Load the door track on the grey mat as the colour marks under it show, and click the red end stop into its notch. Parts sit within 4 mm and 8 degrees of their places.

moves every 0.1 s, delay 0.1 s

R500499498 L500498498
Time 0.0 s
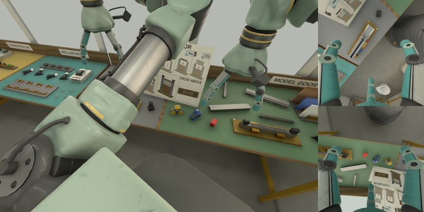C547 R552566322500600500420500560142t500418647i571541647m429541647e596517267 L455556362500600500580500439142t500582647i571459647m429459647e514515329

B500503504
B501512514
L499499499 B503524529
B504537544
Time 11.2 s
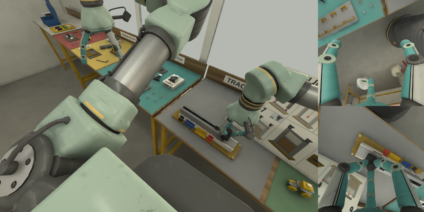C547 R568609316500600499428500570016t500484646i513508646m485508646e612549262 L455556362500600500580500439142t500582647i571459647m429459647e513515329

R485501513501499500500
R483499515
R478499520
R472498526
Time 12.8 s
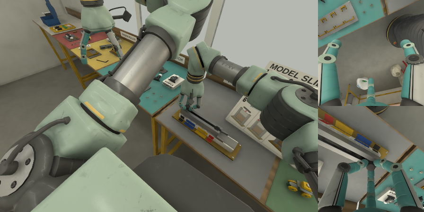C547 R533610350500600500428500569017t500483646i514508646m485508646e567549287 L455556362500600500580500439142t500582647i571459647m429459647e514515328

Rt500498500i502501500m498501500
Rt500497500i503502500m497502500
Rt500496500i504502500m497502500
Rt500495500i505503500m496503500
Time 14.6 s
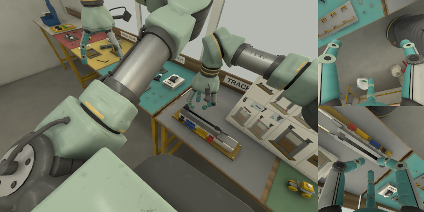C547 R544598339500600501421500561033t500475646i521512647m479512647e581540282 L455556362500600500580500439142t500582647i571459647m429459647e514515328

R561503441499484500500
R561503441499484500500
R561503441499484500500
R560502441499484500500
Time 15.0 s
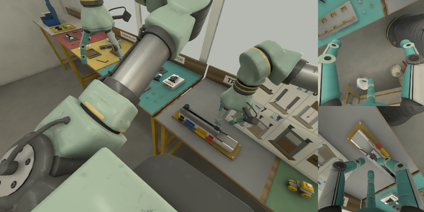C547 R565599320500600501411500545033t500475646i521512647m479512647e606540266 L455556362500600500580500439142t500582647i571459647m429459647e513515329

R561503441499484500500
R561503441500484500500
R561503442500483500500
R561503441499483500500
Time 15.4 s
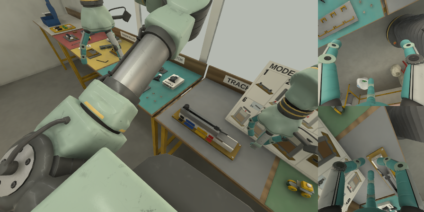C547 R587600300500600501404500527033t500475646i521512647m479512647e624539244 L455556362500600500580500439142t500582647i571459647m429459647e513515329

R560503442499484500500
R560502442499484499500
R560503442500484499500
R560504442500484499500
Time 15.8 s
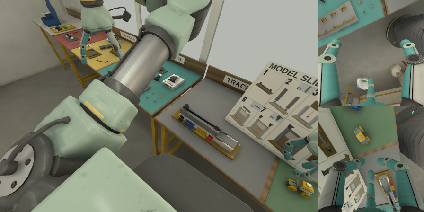C547 R608602280500600500400500507033t500475646i521512647m479512647e635539218 L455556362500600500580500439142t500582647i571459647m429459647e513516329

R559508444500485500500
R552514450499488500500
R544519457499491500500
R531521469499494499500
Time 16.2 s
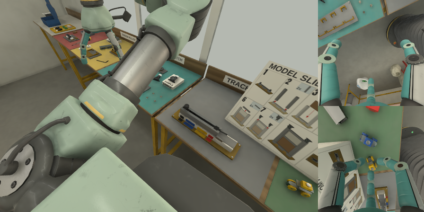C547 R628606261499600500400499490033t500475646i521512647m479512647e637541193 L455556362500600500580500439142t500582647i571459647m429459647e513516329

R520518480
R509511490
hold
hold
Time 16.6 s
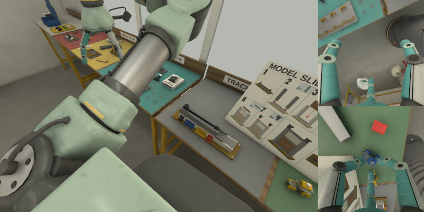C547 R635612254500600500401500486033t500475646i521512647m479512647e636545184 L455556362500600500580500439142t500582647i571459647m429459647e513516329

hold
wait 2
R498498501
R498498502
hold
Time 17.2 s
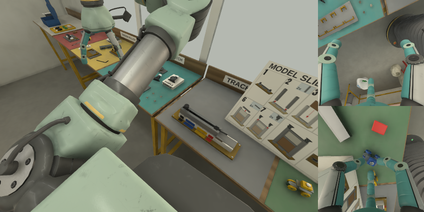C547 R635612254500600500401500486033t500475646i521512647m479512647e636545184 L455556362500600500580500439142t500582647i571459647m429459647e513516329

hold
hold
R498503499
R498509499
R498513499
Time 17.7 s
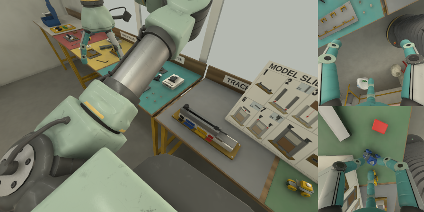C547 R635613254500600500401500486033t500475646i521512647m479512647e636545184 L455556362500600500580500439142t500582647i571459647m429459647e513516329

R499514499
hold
R499504499
R499499500501500500500
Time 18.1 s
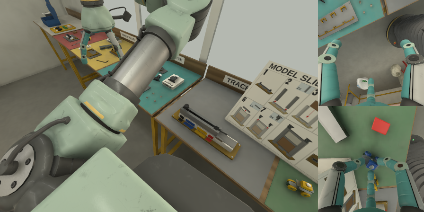C547 R635617254500600500401500486033t500475646i521512647m479512647e636547185 L455556362500600500580500439142t500582647i571459647m429459647e513516329

Rt500504500i497498500m504498500
Rt500505500i496498500
Ri496498500m505498500
Rt500505500i496498500m505498500
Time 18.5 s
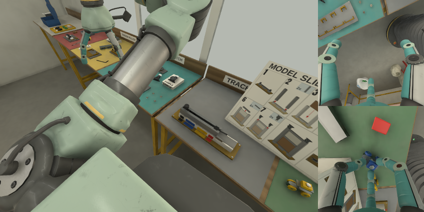C547 R635617254500600500401500486025t500480646i518511647m482510647e636547184 L455556362500600500580500439142t500582647i571459647m429459647e513516329

Rt500505500i496498500m505498500
Ri496497500m501500500
Rt500505500i500500499
Rt500502499i496498498m504498498
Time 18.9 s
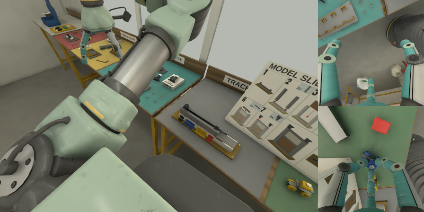C547 R635617254500600500401500486020t500483647i517509647m483510647e636547184 L455556362500600500580500439142t500582647i571459647m429459647e513516329

Rt500504498i492496496m509494496
Rt500506496i488494494m514492493
Rt500507496i488494494
Ri488495495
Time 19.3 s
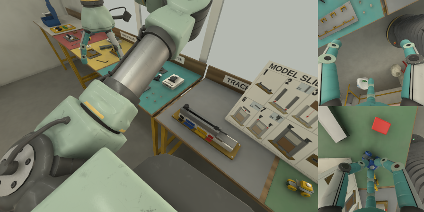C547 R635617254500600500401500486017t500485646i516508646m485508646e636547184 L455556362500600500580500439142t500582647i571459647m429459647e513516329

Ri488496495
hold
Rm513495494
hold
hold
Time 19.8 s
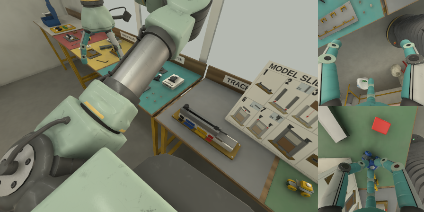C547 R635617254500600500401500486017t500486645i516508646m485508646e636547184 L455556362500600500580500439142t500582647i571459647m429459647e513516329

R499491499
R498482500
R497468501
R495459503500501500500
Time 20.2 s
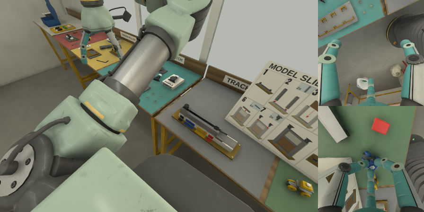C547 R635615254500600500401500486017t500486645i516508646m485508646e636547184 L455556362500600500580500439142t500582647i571459647m429459647e513516329

R488460509500504500500e500481512
R480468517499508500500e501482522
R467481529499514500500e502486537
R456491540500518501500i487497495m513495494
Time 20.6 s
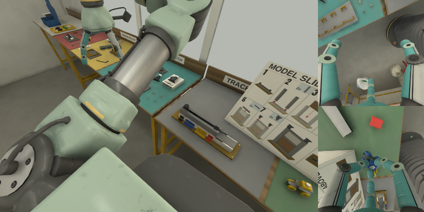C547 R631602258500600500400500492017t500486645i516508646m485508646e636540190 L455556362500600500580500439142t500582647i571459647m429459647e513516330

R447497548500522501500
R442498552501524501500
R440498553501525501500
R440498553501525501500
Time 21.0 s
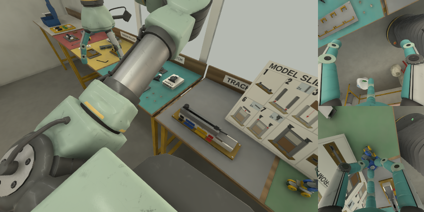C547 R616601272499600500401499514017t500486645i516509646m485508647e636539205 L455556362500600500580500439142t500582647i571459647m429459647e513516329

R440498553501525501500
R441498553501525501500t500505498i487496494m513496494
R441498553501525501500
R443500551501525501500
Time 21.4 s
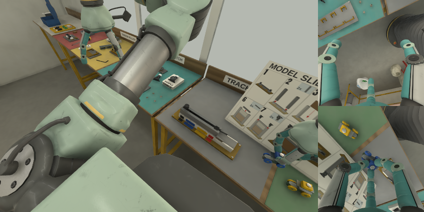C547 R595600291499600501410499543017t500486645i516509646m485508647e631541230 L455556362500600500580500439142t500582647i571459647m429459647e513515329

R448503545501521501500
R457508538501516500500
R469511526501510500500
R481512517
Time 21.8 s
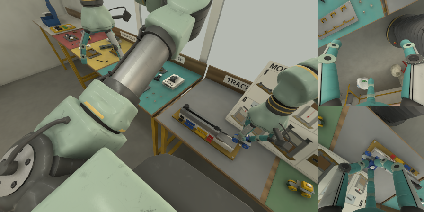C547 R577602308499600502424498565017t500486645i516509646m485508647e621544251 L455556362500600500580500439142t500582647i571459647m429459647e513515329

R491508507
R497504502501501500500
R499500499
hold
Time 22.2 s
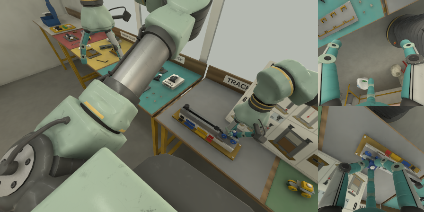C547 R572605313499600502427498568017t500486645i516509646m485508647e617546256 L455556362500600500580500439142t500582647i571459647m429459647e513515329

hold
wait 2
R501499498t500504499m514496494
R502499497
hold
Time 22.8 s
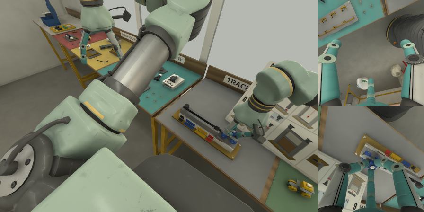C547 R572605313499600503428497569017t500486646i516509646m485509647e617547256 L455556362500600500580500439142t500582647i571459647m429459647e513515329

Rt500504498
hold
hold
R498503501499500500500
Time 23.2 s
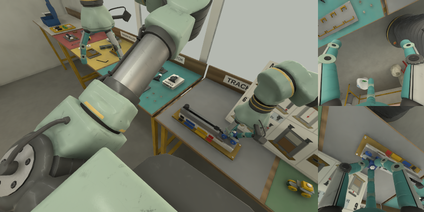C547 R572605312499600503427497569017t500486646i516509646m485509647e617547256 L455556362500600500580500439142t500582647i571459647m429459647e513515329

R495506503
R491507507
R487503510
R485500513500500499500i486497494
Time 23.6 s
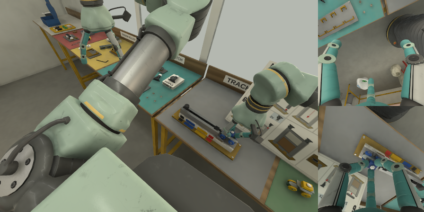C547 R571607313499600502427498569017t500486646i516509646m485509647e616548258 L455556362500600500580500439142t500582647i571459647m429459647e513515329

R482499515
R478498521
R472498526
R466498531t500503498m515496493
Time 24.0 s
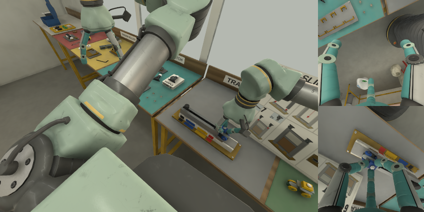C547 R565608319500600501427499569017t500486646i516509646m485509647e610548264 L455556362500600500580500439142t500582647i571459647m429459647e513515329

R464499534
R463498535
R465498533
R470499527t500503499
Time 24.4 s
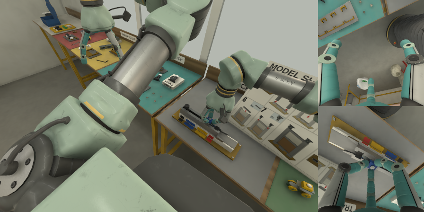C547 R553608331500600501427499569017t500486645i516509646m485509647e596548275 L455556362500600500580500439142t500582647i571459647m429459647e513515329

R478499520m515497493
R486499513
R491499508t500502499i490497495m511497495
R495499503t500501500i496499499m504499499
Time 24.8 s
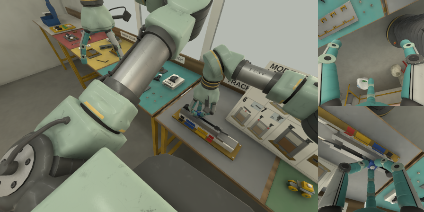C547 R544608339500600501427499569017t500486646i516509646m485509647e585548281 L455556362500600500580500439142t500582647i571459647m429459647e514515328

Rt500499500i500501500m499500500
R499499499t500498500i502502500m498501500
Rt500497500i503502500m497502500
Rt500496500i504503500m497503500
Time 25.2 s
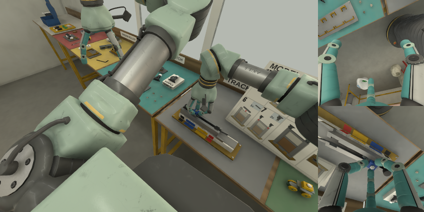C547 R543608341500600501427499569020t500484646i517509647m483509647e583548282 L455556362500600500580500439142t500582647i571459647m429459647e514515328

Rt500494500i504503500m496503500
Rt500494501i502502500
hold
hold
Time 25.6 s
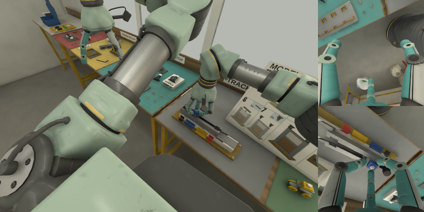C547 R543608341500600501427499569030t500478646i521512647m479512647e583548282 L455556362500600500580500439142t500582647i571459647m429459647e514515328

Rt500499500
Rt500499500
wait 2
R500490498
R501480498
R505471494
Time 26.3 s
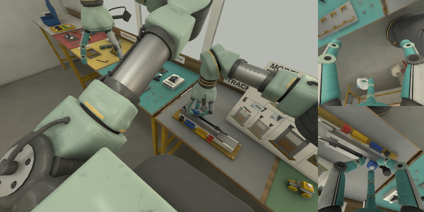C547 R543608341500600501427499569033t500476647i521513647m479512647e583547282 L455556362500600500580500439142t500582647i571459647m429459647e514515328

R512469487500499500500
R525478475500498500500
R539489464499497500500
R551499453499496500500
